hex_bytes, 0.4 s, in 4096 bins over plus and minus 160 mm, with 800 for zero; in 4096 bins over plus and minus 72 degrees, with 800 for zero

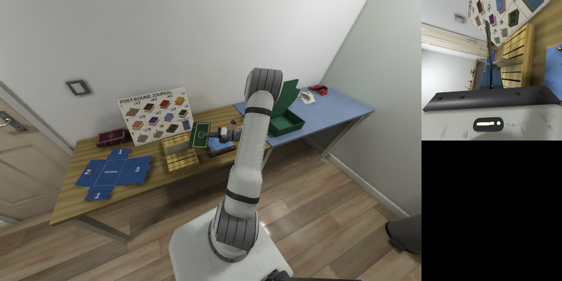R -20 575 592, -95 20 22, 26 90 34, 2. Base. Camera 758, 0 72 69, 100 0 0

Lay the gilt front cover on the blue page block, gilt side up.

7FEAA164A821B249F3F98800800800
